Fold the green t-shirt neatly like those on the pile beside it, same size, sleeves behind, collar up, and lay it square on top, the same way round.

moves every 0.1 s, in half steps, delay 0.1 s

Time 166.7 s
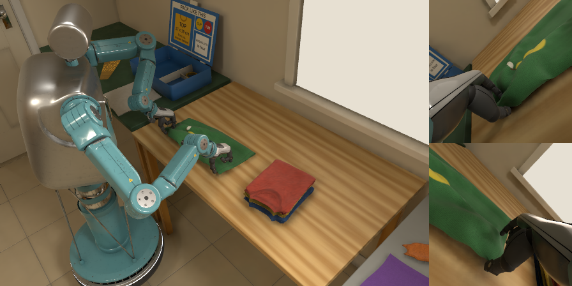C540 R492741507505600504578493563046t515505624i515589625m506544574e433700428 L432742569500600500425500434011t515472624i516435626m506457571e414661617

R500510500 L500506500i499497500m500500502e491524511
R500506500 L500504500m500500502e495516508
R500506500t501500500
hold
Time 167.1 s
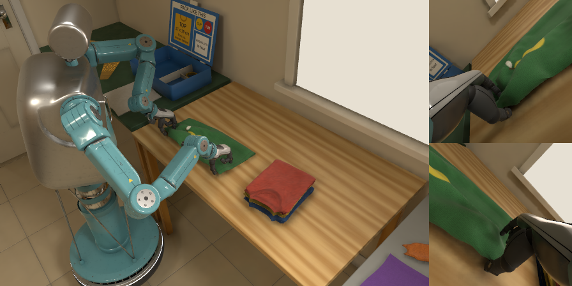C540 R492743507505600504578493563046t514505624i515589625m506544574e432701428 L432743569500600500424500434015t515475624i515432625m506457573e413664618

Li499497501
Rt501503501i500499500
R500506500t501504500i500497500
R500508500t501508500i501493500m500500498
Rt501511500i501491500m500500497
Rt501514500i501490500
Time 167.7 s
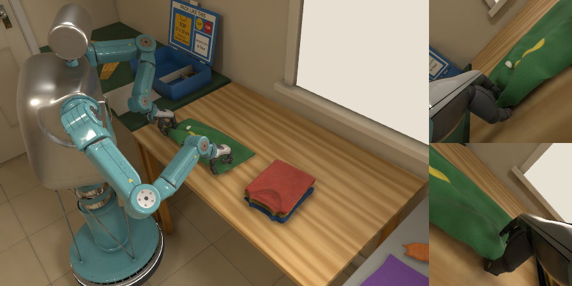C540 R492743506505600504578494563044t515505624i515584625m506544573e433701428 L432743569500600500424500435016t515475624i515431625m506457574e413664618

Rt501515500i500491500m500500497 Li500498500
Rt501515499i500492499m501500497
Rt501513499i500494499m501500497
Rm500500497
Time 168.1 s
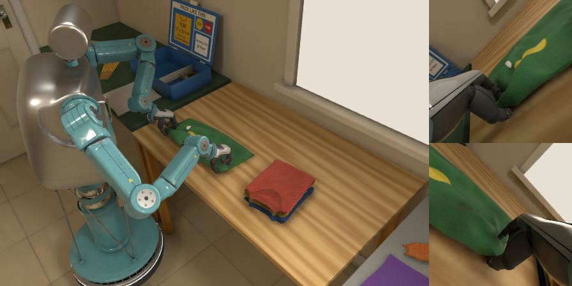C540 R492743507505600504578494563027t515517624i516573625m506544569e433701428 L432743569500600500424500434016t515475624i515431625m506457574e413664618

Rt500504500i500499500m500500499
Rt500499501i499503501m500500503
Rt500495501i499506501m500500506 Li500498501
Rm500500506
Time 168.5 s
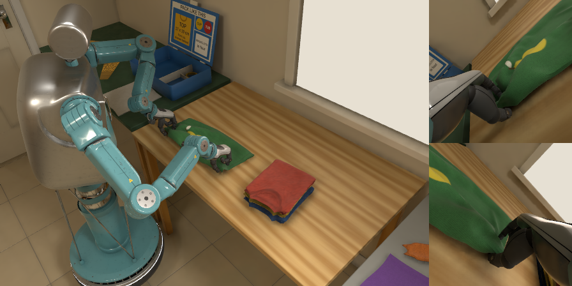C540 R493743507505600504578494563023t515521624i516573625m507544569e433701428 L432743569500600500424500434016t515475624i515431625m506457574e413664618

Rt500494500
Rt500493501
hold
Rt499495501i500499500 L500504502
hold
Rt499495500
Rt500499500i500497500 Li499500500
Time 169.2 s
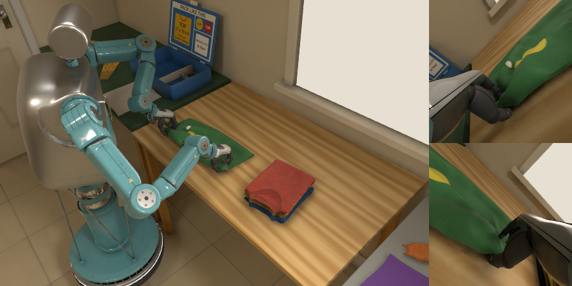C540 R493743507505600504578493563026t515519624i515576626m506544574e433701428 L432743569500600500424500434016t515475624i515431626m506457574e413664618

Rt500503500i500495500 Lt500496500i500505499m500500499
Rt500507499i501492499m500500497 Lt500501501i500501500m500500501
Rt500511498i501490498 Lt501497500i501505499m500500499
Rt501509499i501493499m500500497 Lt500501500i500499500m500500501
Rt500509499i500494499m500500497 Lt500498500i500501500
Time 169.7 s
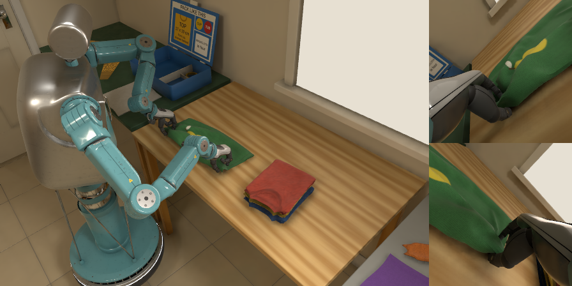C540 R492743507505600504578494563016t515525623i516567624m507544572e433701428 L432743569500600500425501434013t515473624i516434625m506457574e413664618

Rt500504500m500500497 Lt500495499i500503499m500500499
Rt500506499i500496499m500500497 Lt500498500i500501500m500499500
Rt500504500m500500497 Lt500498500i500501500
Rt500502500i500499500m500500497 Lt500496499i500504499m500500499
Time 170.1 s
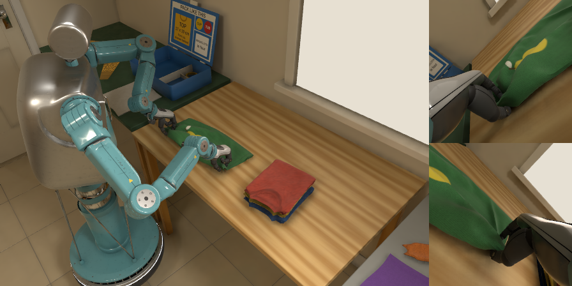C540 R493743507505600504578493563010t515529623i516564624m507544568e433701428 L432743569500600500425500434009t515470624i516435625m507457573e413664618

Rt500499501i500502501m500500497 Lt501491498i501508498m500500497
Rt500501500i500499500 Li501508498
Ri500499500 Li501506499m500500497
Rt500504499i500496499 Lt500496499i500504500m500500497
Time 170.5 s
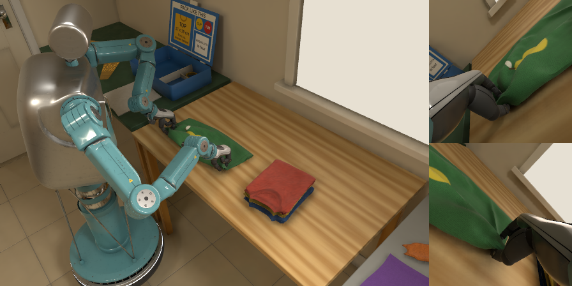C540 R493743507505600504578493563008t515531623i516564624m507544565e432701428 L432743569500600500425500434000t516464623i516441623m507456571e413664618

Rt500506499i500494499m500501499 Li500503500m500500497
Lt500497499i500503499m500500497
Rt501505499i501495499m500501499 Lt500496499i501504499m500500497
Rt501504499i501496499 Lm500500497
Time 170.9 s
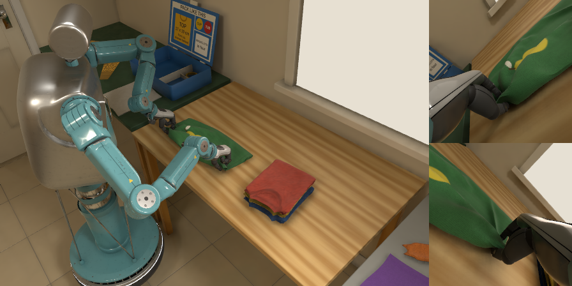C540 R493743507505600504578493563002t515535622i516559624m507544564e432701428 L432743569500600500425500434000t516462622i516444623m507456568e412664618

Rt501504499i501496499m500500499 Lm500500497
Lt500496499m500500497
Li500504499m500499498
Rt500504499i500496499
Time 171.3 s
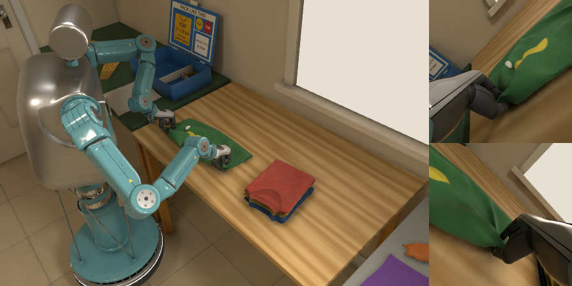C540 R493743507505600504578493563000t516536622i517558623m507545563e432701428 L432743569500600500425500434000t516461622i517444623m507456564e412664618

hold
Lt500495499
Rt500504499
Ri501495499 Li501505499
hold
Lt500495498
Rt500505499 Lt500494498i501506498
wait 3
R502494500i500494499 L502492502
R502484500500498500500t500505499 L504482502
